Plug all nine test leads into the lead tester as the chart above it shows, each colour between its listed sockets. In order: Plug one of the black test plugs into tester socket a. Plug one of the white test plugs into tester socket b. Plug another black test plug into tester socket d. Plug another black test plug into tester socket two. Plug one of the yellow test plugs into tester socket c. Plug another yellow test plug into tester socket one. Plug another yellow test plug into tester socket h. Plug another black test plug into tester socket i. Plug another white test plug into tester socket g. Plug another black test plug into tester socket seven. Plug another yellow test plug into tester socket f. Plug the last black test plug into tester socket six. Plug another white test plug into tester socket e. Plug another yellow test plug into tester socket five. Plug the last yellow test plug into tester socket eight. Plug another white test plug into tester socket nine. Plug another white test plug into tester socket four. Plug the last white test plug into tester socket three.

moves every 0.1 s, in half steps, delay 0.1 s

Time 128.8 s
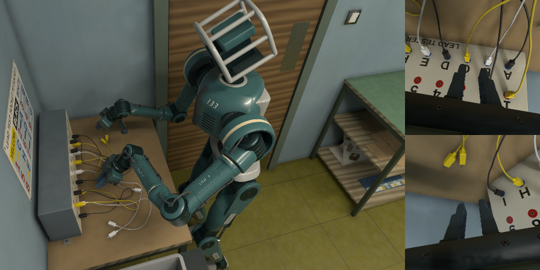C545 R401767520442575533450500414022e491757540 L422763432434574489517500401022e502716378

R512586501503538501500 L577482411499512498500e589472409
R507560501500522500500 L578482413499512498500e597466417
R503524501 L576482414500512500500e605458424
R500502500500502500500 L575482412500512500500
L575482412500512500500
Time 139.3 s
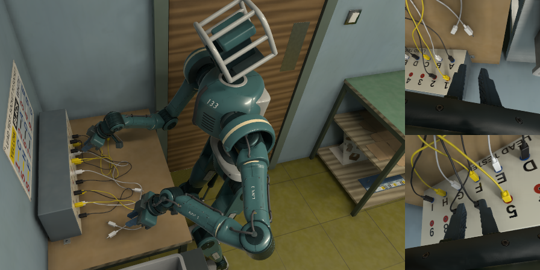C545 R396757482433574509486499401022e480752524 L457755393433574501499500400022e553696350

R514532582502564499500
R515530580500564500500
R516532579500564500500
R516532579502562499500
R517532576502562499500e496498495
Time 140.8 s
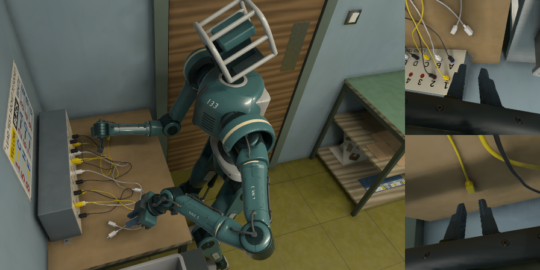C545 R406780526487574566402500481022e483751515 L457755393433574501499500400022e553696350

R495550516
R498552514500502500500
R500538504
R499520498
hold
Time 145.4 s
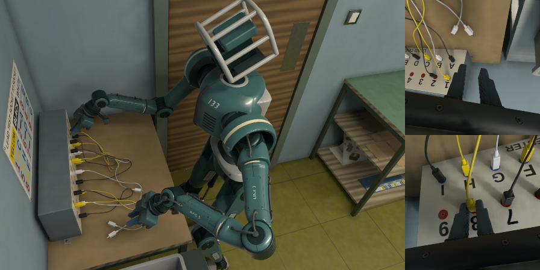C545 R375758501437575478533499405012e472748541 L457754393433574501498500400022e553696350

R480500492
R489500496498500505500
R500500500499500503500
R503500501
hold
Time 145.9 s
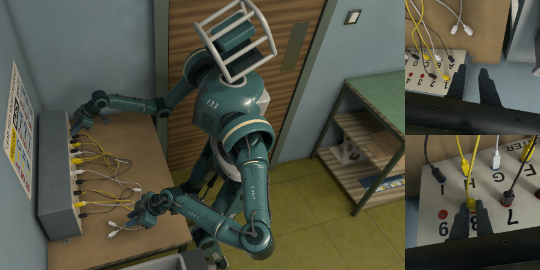C545 R375758501437574478532500405012e473748541 L457755393433574501499500400022e553696350

R502500499500498500500
hold
hold
R503500501500500500510
hold
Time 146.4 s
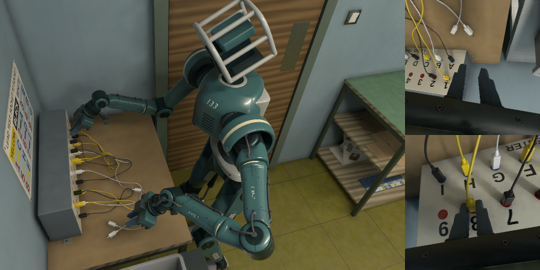C545 R375758501437574478533500406017e473748541 L457755393433574501499500400022e553696350

hold
hold
R502496499
R511472504
R519448506
R514460506
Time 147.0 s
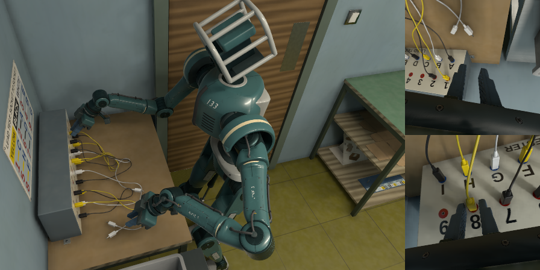C545 R377755501437574478533500406022e473748542 L457755393433574501499500400022e553696350

R505486502
hold
hold
R529500486499478498500
R557502470501456497500
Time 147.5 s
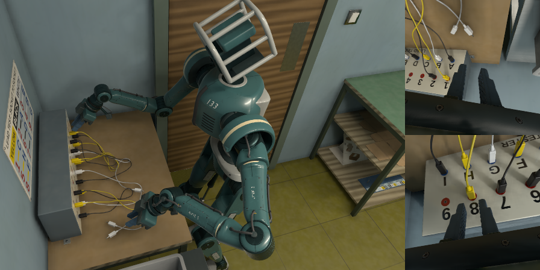C545 R380751501438574474538499408022e473748543 L457755393433574501499500400022e553696350

R565510459503444496500
R561516452503438496500
R559520449501434497500
R561522448501432497500
R560522450503434496500
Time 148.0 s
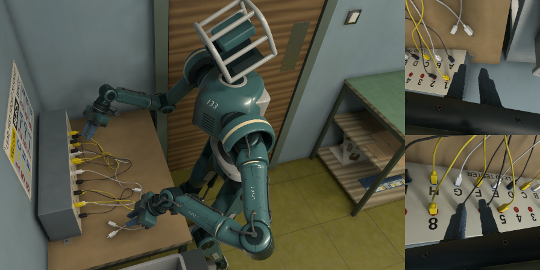C545 R397755488463577448582500442022e476748551 L457755393433574501499500400022e553696350

R561520452503434496500
R560520455503436496500
R560518455504436498500e484492486
R560518455504434500500e482492478
R561520457503434501500
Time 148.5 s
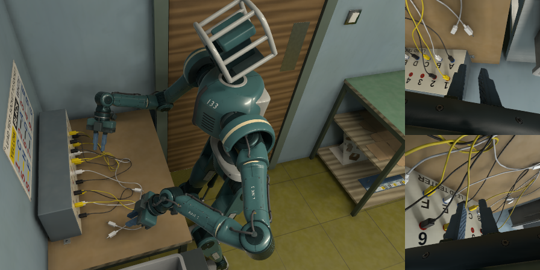C545 R413761476499579439600500498022e472746549 L457754393433574501499500400022e553696350

R560520459502434499500
R560520459504436498500
R558520460504436500500
R559520462504436503500
R558518463502434504500
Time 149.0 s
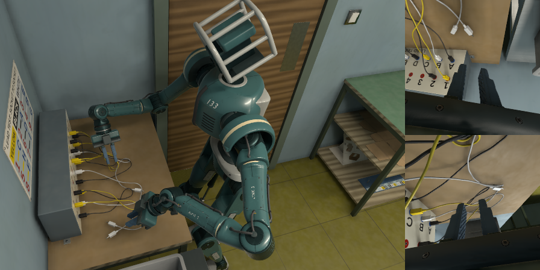C545 R429766465532582452583500555022e465742540 L457755393433574501499500400022e553696350

R556518464502434504500e473476462
R556520464502436504500e467468465
R555520466502436504500e469468460
R554520465501436502500e474468451
R552522465501438502500e479470443
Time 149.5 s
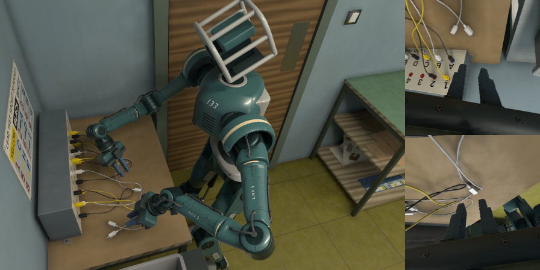C545 R444772456551584479537500593022e458735529 L457755393433574501499500400022e553696350

R544536472502446504500e493480445
R534546479500458504500
R518534487499476503500
hold
hold
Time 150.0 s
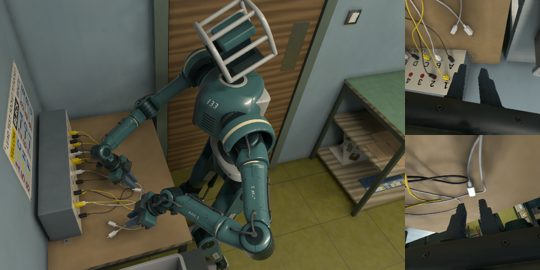C545 R451780451553585497506500600022e458732519 L457755393433574501499500400022e553696350

hold
R511526499500510500500
R519550497502516499500
R515554499502512499500
R506540499
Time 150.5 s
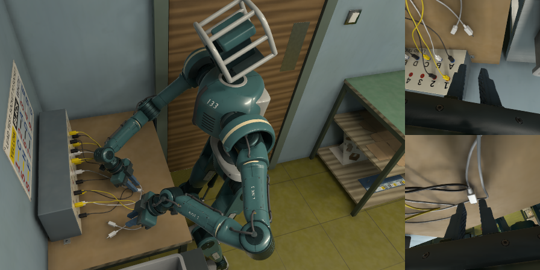C545 R453788450553585493514499599022e461736520 L457755393433574501499500400022e553696350

R502522499
hold
hold
R500500500500500500478
hold
hold
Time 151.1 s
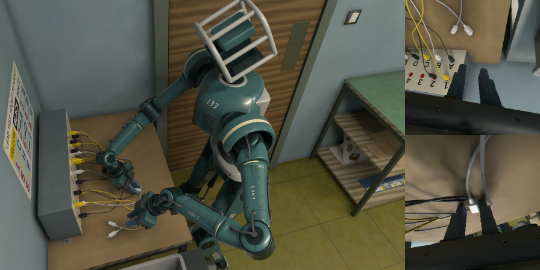C545 R454790450553585493514499599014e461736520 L457755393433574501499500400022e553696350

hold
hold
hold
R498462501500504500500
R495426504499512498500
R490420516497532495500
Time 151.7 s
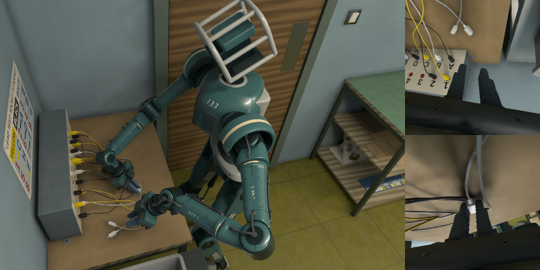C545 R453785450552585492516500599012e460736523 L457755393433574501499500400022e553696350

R487438529497554488500
R485454534495564485500
R484464535493566486500
R481470534492566488500
R479472535492568488500
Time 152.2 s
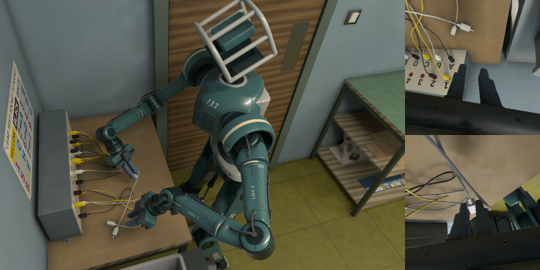C545 R450771458548579461562501578012e465741544 L457755393433574501498500400022e553696350

R478472533490568489500
R477470534489566492500
R474470537488566495500
R472472538487566497500
R468472540488568499500
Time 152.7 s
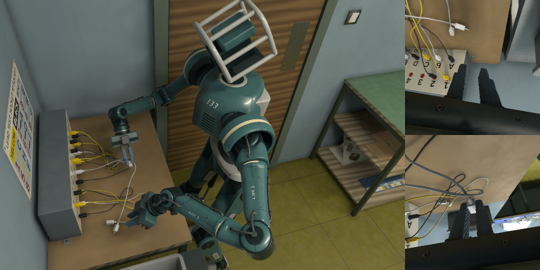C545 R443763468520570431596500527012e479745564 L457755393433574501498500400022e553696350

R464472544488568499500
R458472550491566500500
R452474552492566502500e560510526
R446476558496568502500e554516509
R440478563500570500500e542518495
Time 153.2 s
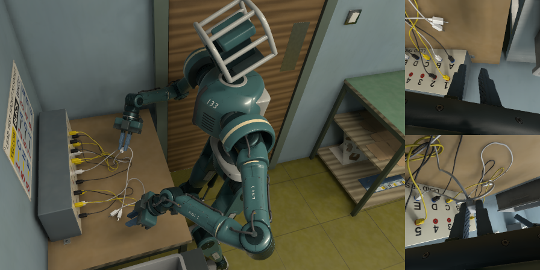C545 R433755480474563427594500467012e495747574 L457755393433574501498500400022e553696350

R428480571504568498500e519516484
R414484578507566496500e494512474
R402490582513560489500e458504469
R394496583515552481500e429490468
R390500581517544476500e414478471
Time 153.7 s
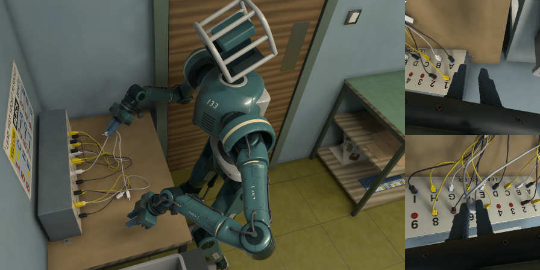C545 R411751500443569456560500420012e490749568 L457755393433574501499500400022e553696350

R391504578516538474500
R398510565513532476500
R407518550510526479500
R424528522507516488500
R444536499
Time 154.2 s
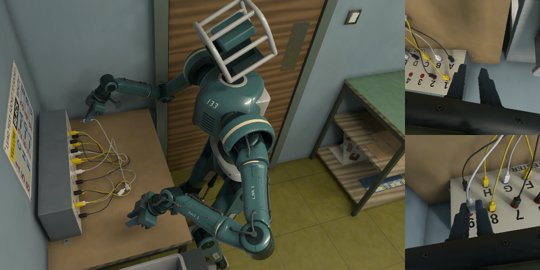C545 R383754518449584482533500406012e470740560 L457755393433574501499500400022e553696350

R470526493
hold
hold
R501502497500500500500
hold
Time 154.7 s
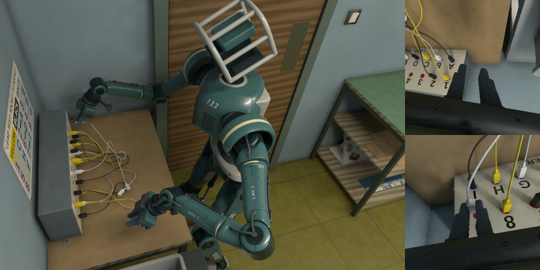C545 R378758517450585483532500405012e468740558 L457755393433574501499500400022e553696350

hold
hold
R490502494
R480506487
R475506486
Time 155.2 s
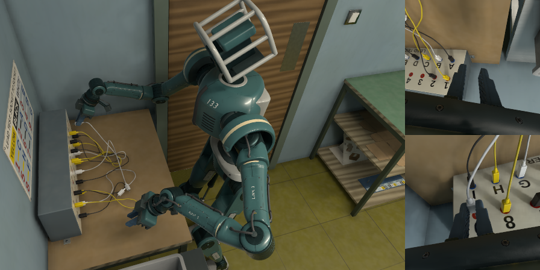C545 R376759515450585483532500405012e467739556 L457755393433574501499500400022e553696350

R475502490
R485500496
R485500496
hold
hold
R496500500
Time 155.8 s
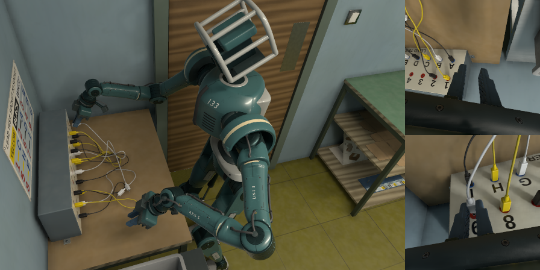C545 R374759515452586484532500405012e465738554 L457754393433574501498500400022e553696350

R506500504
R506498504
R504496505
R492496497
R480500492
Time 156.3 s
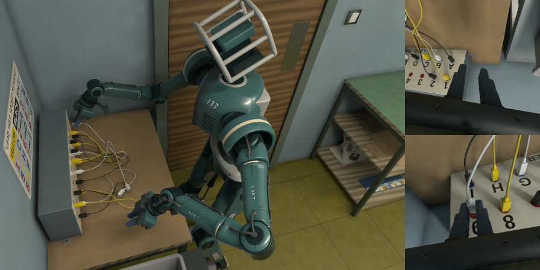C545 R375758515450585483532500405012e466739555 L457755393433574501499500400022e553696350

R483502493
hold
hold
hold
R493500495
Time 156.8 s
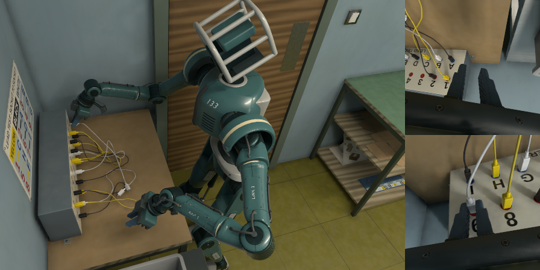C545 R373759514450585484532500405012e464738554 L457754393433574501499500400022e553696350

R485500492
R475500490499498503500
R467500487496498506500
R470500488497500508500
R475498490
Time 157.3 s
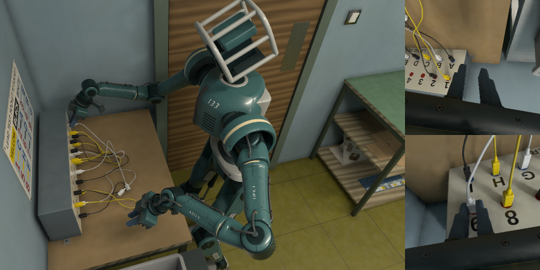C545 R371759514451586484532500405012e462737552 L457754393433574501498500400022e553696350

hold
hold
R488500495498500505500
R499502498497500504500
R502502499
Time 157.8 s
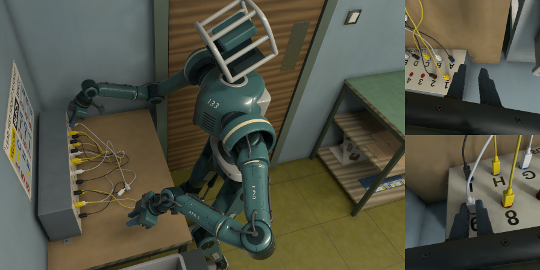C545 R370759514450585484532501405012e463737552 L457755393433574501499500400022e553696350

hold
R501502497500500500500
hold
R501502497500500500510
hold
hold
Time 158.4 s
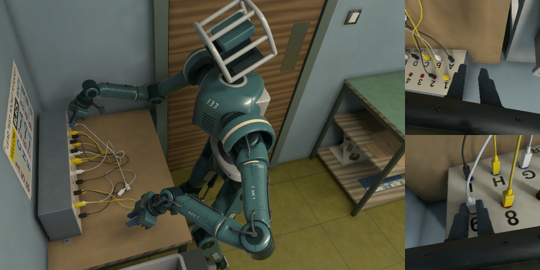C545 R371759513450585483532500405022e463737553 L457755393433574501499500400022e553696350

hold
R501494502
R511470504
R519448506
R514460506
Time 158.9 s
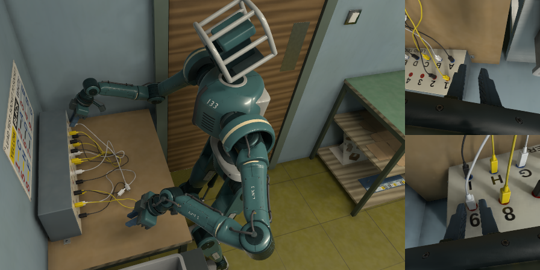C545 R373753514449585483532500405022e463737554 L457755393433574501499500400022e553696350

R504484505
hold
hold
R532498506497500504500 L488514530499486498500
R562500512497500508500 L475528563499472498500
